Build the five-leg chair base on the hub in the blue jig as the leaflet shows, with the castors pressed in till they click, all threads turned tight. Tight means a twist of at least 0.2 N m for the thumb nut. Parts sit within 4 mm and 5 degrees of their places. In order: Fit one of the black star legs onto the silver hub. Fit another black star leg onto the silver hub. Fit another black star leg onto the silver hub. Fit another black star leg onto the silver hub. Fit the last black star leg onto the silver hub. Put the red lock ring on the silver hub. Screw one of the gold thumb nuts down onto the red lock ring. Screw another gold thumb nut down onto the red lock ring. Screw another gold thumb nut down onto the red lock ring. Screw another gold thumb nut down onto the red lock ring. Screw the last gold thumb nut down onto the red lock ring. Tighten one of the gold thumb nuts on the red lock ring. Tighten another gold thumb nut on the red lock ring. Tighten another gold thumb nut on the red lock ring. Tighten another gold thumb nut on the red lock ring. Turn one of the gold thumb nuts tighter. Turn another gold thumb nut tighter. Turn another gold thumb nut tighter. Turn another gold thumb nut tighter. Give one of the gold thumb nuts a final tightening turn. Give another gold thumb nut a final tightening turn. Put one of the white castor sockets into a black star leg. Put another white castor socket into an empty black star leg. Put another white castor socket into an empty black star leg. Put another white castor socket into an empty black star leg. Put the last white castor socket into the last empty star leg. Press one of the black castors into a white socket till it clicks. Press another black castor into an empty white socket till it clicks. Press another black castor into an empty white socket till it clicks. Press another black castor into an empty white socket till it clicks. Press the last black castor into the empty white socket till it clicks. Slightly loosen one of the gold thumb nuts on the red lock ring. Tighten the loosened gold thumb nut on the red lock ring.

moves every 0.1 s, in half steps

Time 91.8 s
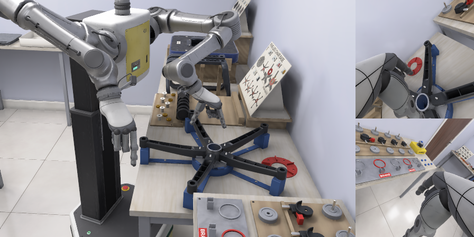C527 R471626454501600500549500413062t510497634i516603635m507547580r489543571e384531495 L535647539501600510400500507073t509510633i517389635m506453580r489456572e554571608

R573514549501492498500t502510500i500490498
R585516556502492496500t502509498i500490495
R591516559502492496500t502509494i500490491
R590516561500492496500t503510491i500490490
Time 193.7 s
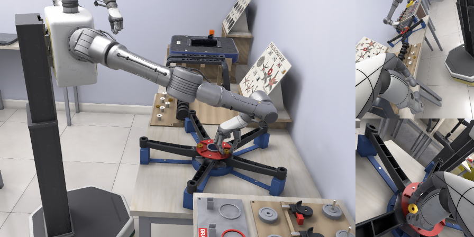C527 R557680546499600500400499507017t516533634i526567635m506566635r488547560e509603521 L411625779500600500447500585004t517464622i519434624m507453580r489457571e335552752

R497498494501614498500t500515496
R497498494503614499500t500514496e449506426
R497500494503614499500t500514496m500495498
R496500495503614499500t500514496
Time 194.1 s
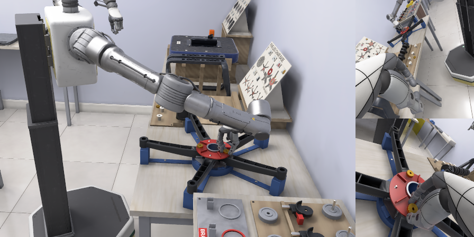C527 R557680545500600499438501579017t516534634i526567635m506567635r488547560e499604506 L411625779500600500447500585004t517464622i519434624m507453580r489457571e335552752

R496498495501614498500t500514496
R496498495501612498500t499514496
R496498495504612497500t499513496i499493498
R495500497504614497500t499513496
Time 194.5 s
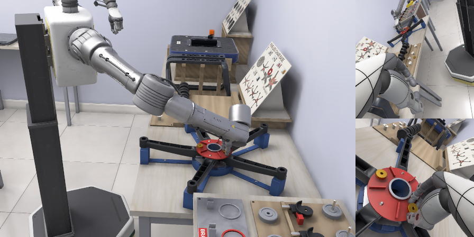C527 R556680545499600499517501599017t516535634i526568636m506567635r488547560e484597489 L411625779500600500447500585004t517464622i519434624m507453580r489457571e335552752

R495498497502606496500t499512496
R496498498502580496500t499512496
R496498500504552497500t499511496i498491497
R496498498503526499500t499512496
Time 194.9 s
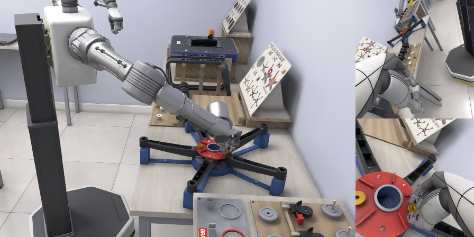C527 R556680545500600500570500571016t516535634i527568636m506568635r488547560e479586484 L411625779500600500447500585004t517464622i519434624m507453580r489457571e335552752

R498498499t499511496
Rt499512497i498492498
Rt498512497
Rt499508498i499495499m500496499
R496496498t500502499i500498499m500499499
Rt500499500i500500499m500501500
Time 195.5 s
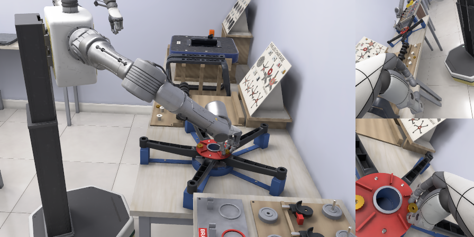C527 R556680545500600500572500569018t516535634i527569636m506569636r488547560e479585484 L411625779500600500447500585004t517464622i519434624m507453580r489457571e335552752

R498494499
R498490499498492499500t500499500i500501500
R498486499498468499500t500499500m500501500
R498486499500440500500t500497499i500502500m500502499
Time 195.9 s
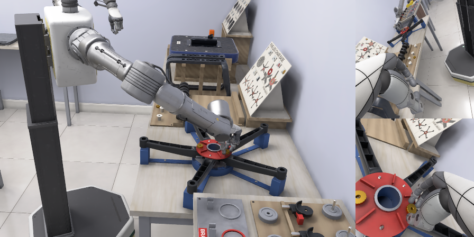C527 R556678545500600499560501580021t516533634i527570635m506571636r488547560e479586484 L411625779500600500447500585004t517464622i519434624m507453580r489457571e335552752

R498492499502412501500t500498500m500502499
R501496498502396501500t500498500
R503498499500390500500t500498500i499501500r500498505
R502500501500388500500t500498500r500499505
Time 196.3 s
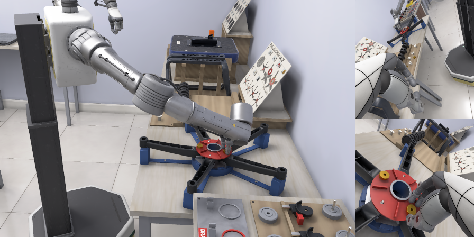C527 R556678544501600501488499599025t515531634i526572635m506572635r488546563e486598491 L411625779500600500447500585004t517464622i519434624m507453580r489457571e335552752

R499500502499388502500i499500500r500499506
R499498502497388501500r501499506
R499496502496388500500
R501496503495386502500r501498504
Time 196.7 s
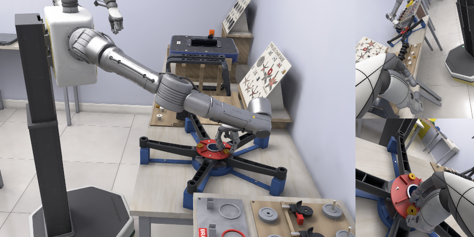C527 R556678545501600502418500557026t515530634i526572635m506572635r489544569e500604508 L411625779500600500447500585004t517464622i519434624m507453580r489457571e335552752

R501496503495388502500r500499502
R502496501496388500500
R500496500496388500500
R498498499496388500500
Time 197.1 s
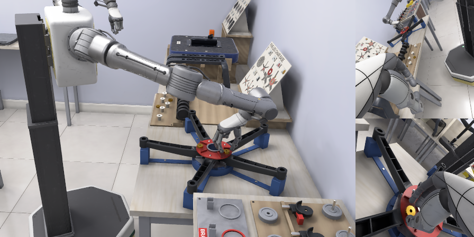C527 R556678545500600502402500478026t515530634i526572635m506572635r489544571e509600520 L411625779500600500447500585004t517464622i519434624m507453580r489457571e335552752

R498498499496388500500
R498496499496386498500
R501496498496386498500
R501498498496386498500
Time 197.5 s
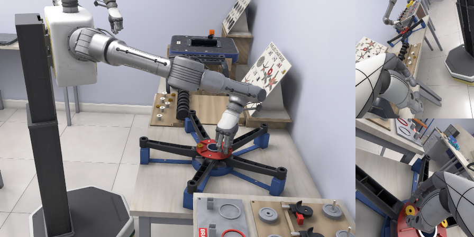C527 R556678545499600501452500412026t515530634i526572635m506572635r489544571e510592520 L411625779500600500447500585004t517464622i519434624m507453580r489457571e335552752

R499498497498388499500e490454476
R499498497499388497500
R498498499501388498500
R498498499500388500500
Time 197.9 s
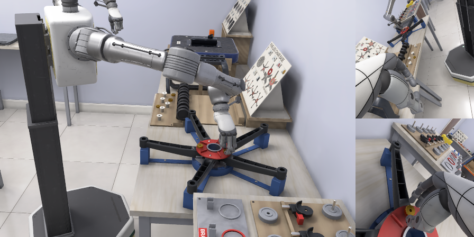C527 R556678545499600500533500405026t515530634i526572635m506572635r489544571e506582512 L411625779500600500447500585004t517464622i519434624m507453580r489457571e335552752

R497498496500388500500
R496498498501388498500
R496498498503388499500
R496498498503388499500
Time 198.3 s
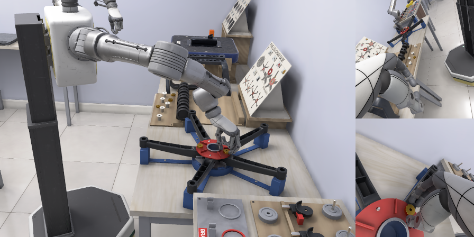C527 R556678545499600498592501461026t515530634i526572635m506572635r489544571e496575500 L411625779500600500447500585004t517464622i519434624m507453580r489457571e335552752

R497498496503386499500
R497500496504394500500e460472469
R497500496505416498500
R499502497505438498500e498478504
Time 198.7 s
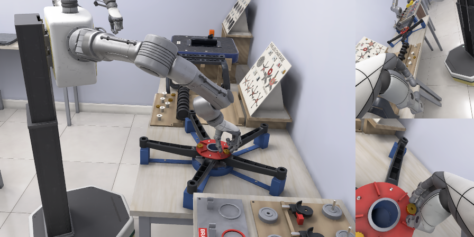C527 R555678545499600498595501530026t515530634i526572635m506572635r489544571e487569492 L411625779500600500447500585004t517464622i519434624m507453580r489457571e335552752

R502506496505464498500m501500500
R504510497504486497500t500499501
R500508500503498499500
R498504499
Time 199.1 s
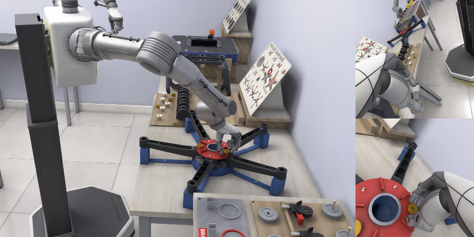C527 R556680545500600499592500540026t515530634i526572635m507572635r489544571e489568494 L411625779500600500447500585004t517464622i519434624m507453580r489457571e335552752

Rt500498500
hold
Rt500499500i500499500m500499500
R498498499500502500500t500503500i500496500m500496500
R498498499500504500500i500495500m500495500
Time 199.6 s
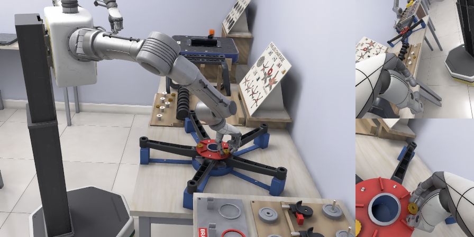C527 R556680545500600500592500540024t515531634i526571635m507571635r489544571e489568494 L411625779500600500447500585004t517464622i519434624m507453580r489457571e335552752

R496498498500506500500t501503500i500495500m500495500
R496498498500508500500t500503500i499500500m500498500
R496500498500512500500i500501500m499500500
R496500500500518500500i499496499m499497499
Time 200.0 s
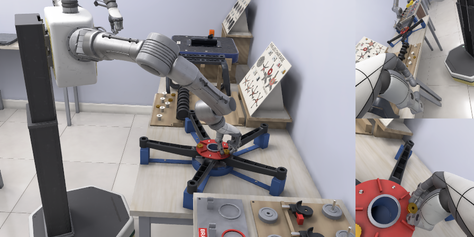C527 R556680545500600500594500534020t516533634i526570636m507569636r489544571e488569493 L411625779500600500447500585004t517464622i519434624m507453580r489457571e335552752

R498500499500530500500t500507498i499492498m499494498r500500498
R500500500500546500500t501511496i499489497m500491496r500500497
R498500499498574499500t501512496r500500497
R498498499498598499500t501512496m500493497r500500497e536526529
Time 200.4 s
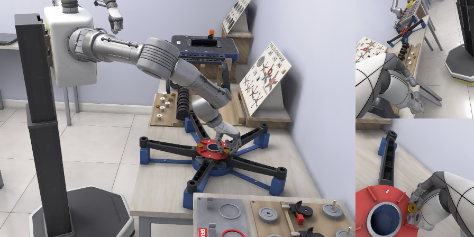C527 R556680545500600500600500499017t516534634i526568635m507567635r489544568e489572494 L411625779500600500447500585004t517464622i519434624m507453580r489457571e335552752

R499498502498610499500t500512497i498492498r500500497
R499498502497612501500t500512496r500500497
R500498500497612501500t501513496i498493498m500495498r500501497
R500498500497614501500t501514496m500496499r500501497e557538570
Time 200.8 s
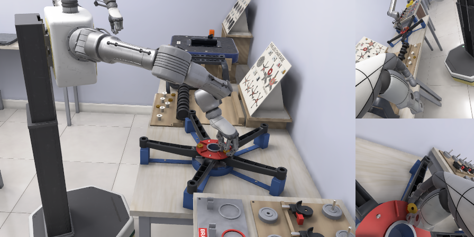C527 R556680545500600501567500426017t516533634i526567635m507566634r489544565e500580504 L411625779500600500447500585004t517464622i519434624m507453580r489457571e335552752

R500498500497612501500t501514496i499494498r500501497
R501498498499612502500t501514496r500501497
R501498498499614502500t501514496
R501498498499612502500t501515496r500501499
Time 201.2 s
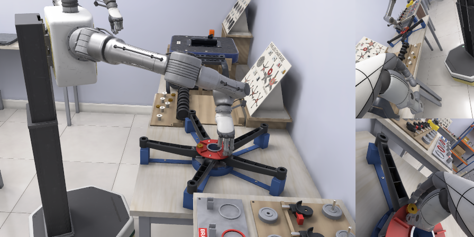C527 R556680545500600500490500401017t516533634i526567635m507566635r489545561e508588516 L411625779500600500447500585004t517464622i519434624m507453580r489457571e335552752

R502498496499612502500t501515496r500501499
R500498496500612500500t500514496
R500500496500612500500t500514496
R500500496500612500500t500514496
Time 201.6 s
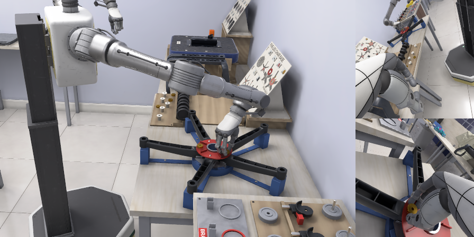C527 R556680546500600500420500440018t516533634i526567635m507566635r489546560e511597523 L411625779500600500447500585004t517464622i519434624m507453580r489457571e335552752

R499498493503612499500t500514496
R499500493503614499500t500514496
R498500492500614500500t500515495
R497500494500612500500t500515495
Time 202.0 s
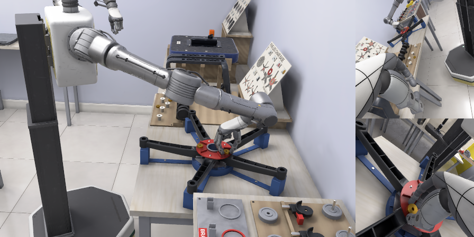C527 R557680546500600499402500520018t516533634i526567635m507566635r489546560e508604519 L411625779500600500447500585004t517464622i519434624m507453580r489457571e335552752

R497500494501612498500t500514496
R497500494502614496500t500514496i499495499m500497499
R495500493504614497500t500515496
R495500493504614497500t500515496e425486408
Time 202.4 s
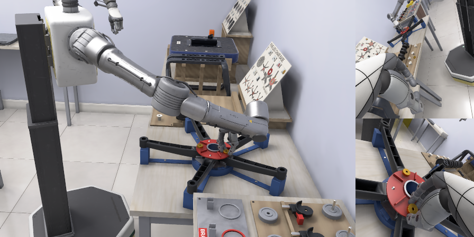C527 R557680545500600499449501586018t516533634i526567635m507567635r489546560e496606503 L411625779500600500447500585004t517464622i519434624m507453580r489457571e335552752

R497500494503612499500t500515496m500495498e427468417
R497500496501614498500t500513496
R497502496502614496500t499512496
R497502496502612496500t499512496m499492497
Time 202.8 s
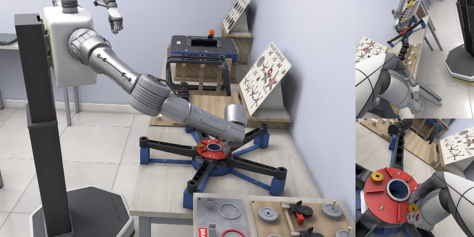C527 R556680545499600499529501596017t516535634i526567636m507569636r489546560e481597487 L411625779500600500447500585004t517464622i519434624m507453580r489457571e335552752

R497500496504592497500t499512496m499491497
R499500497502564496500t499511497
R499500497501536498500t499511497
Rt499511496
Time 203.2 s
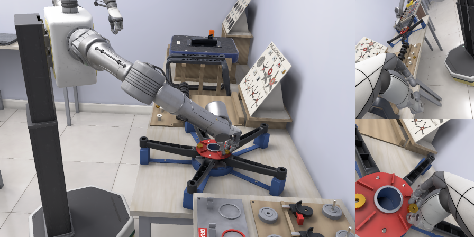C527 R556680545500600500572500570017t516535634i526567636m506569636r489546560e479586484 L411625779500600500447500585004t517464622i519434624m507453580r489457571e335553752

Rt499512496
Rt499512496
Rt499510497m500493497
Rt499504499i500498499m500497499
R500498496t500499500i500501500m500501500
R500496496
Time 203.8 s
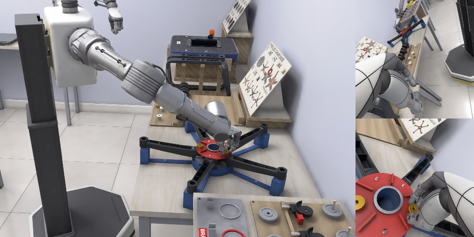C527 R556680545500600500572500569019t516534634i526568636m506570636r489546560e479586484 L411625779500600500447500585004t517464622i519434624m507453580r489457571e335552752

R499494497t500499500
R498480499t500499500i499500500m500501500
R497460505500498500500t500498500i500502500m500502500
R492444527500490500500t499494500i500507499m500505499r500499502
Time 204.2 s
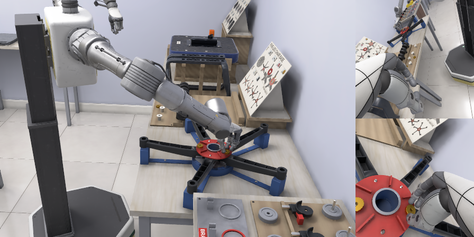C527 R556676545500600500572500569021t516533633i526569636m506572636r489546560e478583484 L411625779500600500447500585004t517464622i519434624m507453580r489457571e335552752

R484442555500482500500t499494500r500499506
R477460579500474500500t499495501i500505500r500497507
R473482595500468500500r500498507
R474496602500464500500t500498500r500499505
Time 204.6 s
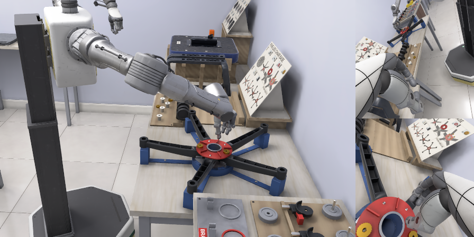C527 R552668558501600500561500579033t515527634i526576635m506576635r489544566e482581487 L411625779500600500447500585004t517464622i519434624m507453580r489457571e335553752

R473498604502464501500t500499500r500500504
R470498604502464501500
R469498602500464500500
R469498602500464500500
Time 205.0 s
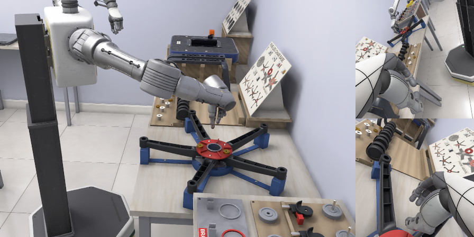C527 R546668583501600500534500594035t514525634i526576636m506576635r489543571e491588495 L411625779500600500447500585004t517464622i519434624m507453580r489457571e335552752

R469498602502466501500
R466498600502466501500
R462498598500464500500
R458498598500464500500
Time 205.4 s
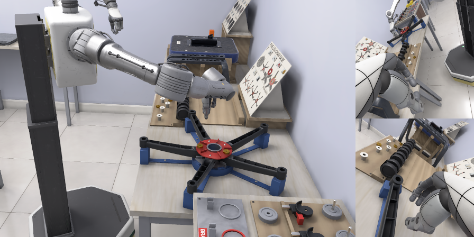C527 R538668606501600500508500600035t514525634i526576636m506576635r489543571e502595507 L411625779500600500447500585004t517464622i519434624m507453580r489457571e335552752

R454498596500464500500
R451498594502464501500
R447496592502464501500
R444498590500464500500
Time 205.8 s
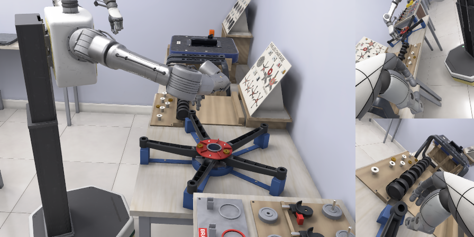C527 R528668626500600500481500598035t514525634i526576636m506576635r489543571e510600523 L411625779500600500447500585004t517464622i519434624m507453580r489457571e335552752

R440498588500464500500
R438498584502466501500
R434498582502466501500
R432498579500464500500
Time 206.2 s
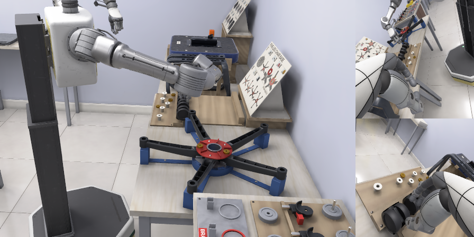C527 R515668645500600500456500590035t514525634i526576636m506576635r489543571e516605541 L411625779500600500447500585004t517464622i519434624m507453580r489457571e335552752

R429496580500464500500
R428498577502466501500
R426498576502466501500
R426498576501466498500
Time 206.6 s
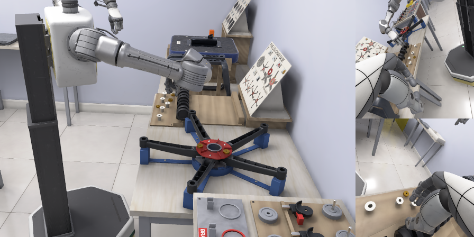C527 R499668663500600500434500575035t514525634i526576636m506576635r489543571e518608562 L411625779500600500447500585004t517464622i519434624m507453580r489457571e335552752

R428498577501466498500
R432510570500468500500
R438524562502472501500
R457540545502480501500
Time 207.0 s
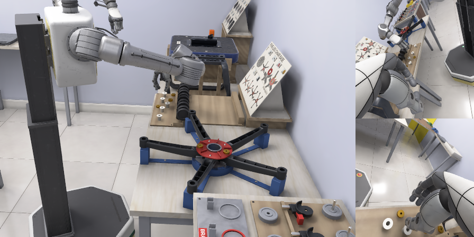C527 R485671678500600500418500557035t514525634i526576636m506576635r489543571e516611583 L411625779500600500447500585004t517464622i519434624m507453580r489457571e335552752

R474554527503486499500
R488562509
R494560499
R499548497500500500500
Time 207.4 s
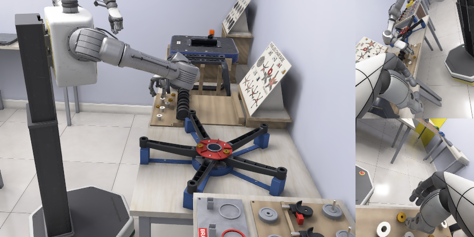C527 R482682682500600500415500552035t514525634i526576636m506576635r489543571e511619589 L411625779500600500447500585004t517464622i519434624m507453580r489457571e335552752

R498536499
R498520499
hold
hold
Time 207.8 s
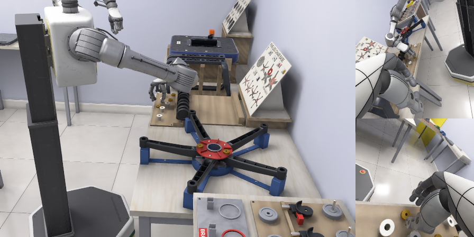C527 R481689683500600500414500552035t514525634i526576636m506576635r489543571e510622589 L411625779500600500447500585004t517464622i519434624m507453580r489457571e335552752

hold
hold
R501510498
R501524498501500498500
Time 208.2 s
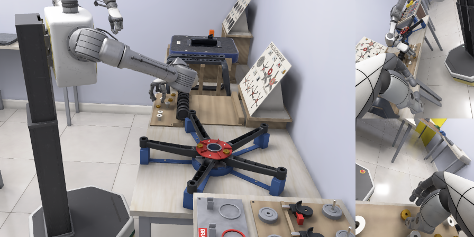C527 R482690682500600500414500552035t514525634i526576636m506576635r489543571e510623589 L411625779500600500447500585004t517464622i519434624m507453580r489457571e335552752

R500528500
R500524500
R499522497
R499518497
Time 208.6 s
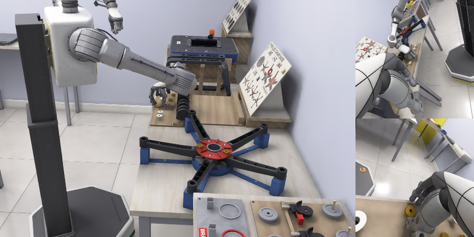C527 R482695683500600500414500552035t514525634i526576636m506576635r489543571e508626590 L411625779500600500447500585004t517464622i519434624m507453580r489457571e335552752

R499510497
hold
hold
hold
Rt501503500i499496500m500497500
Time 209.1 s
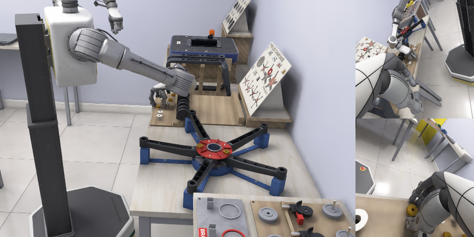C527 R482697683500600500414500552035t514525634i526576636m506576635r489543571e507627590 L411625779500600500447500585004t517464622i519434624m507453580r489457571e335552752

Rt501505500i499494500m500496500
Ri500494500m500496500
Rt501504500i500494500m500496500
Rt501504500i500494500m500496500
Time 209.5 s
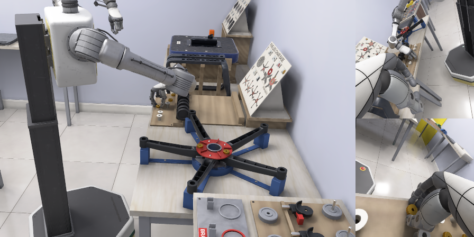C527 R482697683500600500414500552023t515531634i526569636m506571635r489543571e507627590 L411625779500600500447500585004t517464622i519434624m507453580r489457571e335552752

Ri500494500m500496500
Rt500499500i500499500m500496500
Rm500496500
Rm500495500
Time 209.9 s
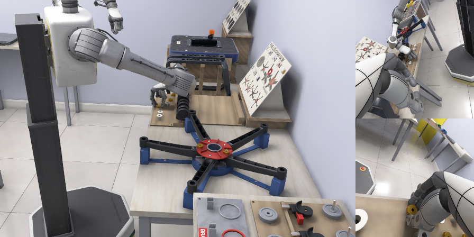C527 R482697683500600500414500552021t515530634i526567636m506567635r489543571e507627590 L411625779500600500447500585004t517464622i519434624m507453580r489457571e335552752

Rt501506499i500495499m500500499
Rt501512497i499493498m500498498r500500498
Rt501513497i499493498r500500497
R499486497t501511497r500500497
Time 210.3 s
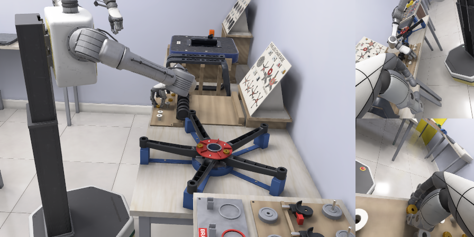C527 R482697683500600500414500552018t516532634i526565636m506567635r489544569e507627590 L411625779500600500447500585004t517464622i519434624m507453580r489457571e335552752

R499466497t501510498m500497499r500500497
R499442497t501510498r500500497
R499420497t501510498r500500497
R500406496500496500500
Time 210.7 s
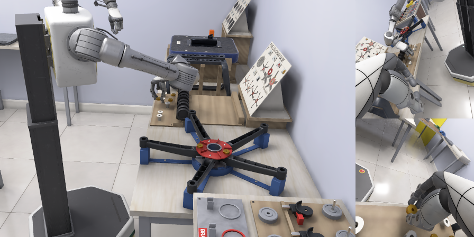C527 R482683683501600501414500552018t516532634i526565636m506567635r489544565e511620589 L411625779500600500447500585004t517464622i519434624m507453580r489457571e335552752

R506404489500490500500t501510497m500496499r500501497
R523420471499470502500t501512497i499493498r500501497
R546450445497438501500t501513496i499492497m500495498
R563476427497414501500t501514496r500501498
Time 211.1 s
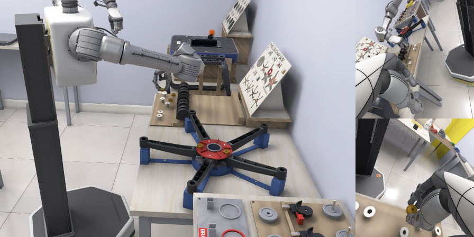C527 R489669675501600501402501522017t516533634i526565635m507567635r489545562e515610588 L411625779500600500447500585004t517464622i519434624m507453580r489457571e335552752

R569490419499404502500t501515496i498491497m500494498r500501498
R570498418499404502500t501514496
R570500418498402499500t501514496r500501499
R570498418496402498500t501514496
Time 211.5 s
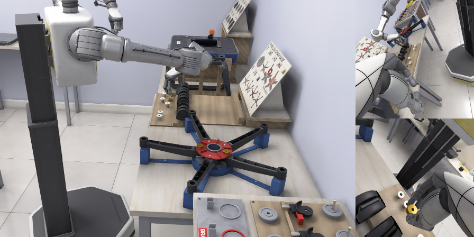C527 R504669658500600503412501452017t516533634i526565635m507567635r489546560e516604591 L411625779500600500447500585004t517464622i519434624m507453580r489457571e335552752

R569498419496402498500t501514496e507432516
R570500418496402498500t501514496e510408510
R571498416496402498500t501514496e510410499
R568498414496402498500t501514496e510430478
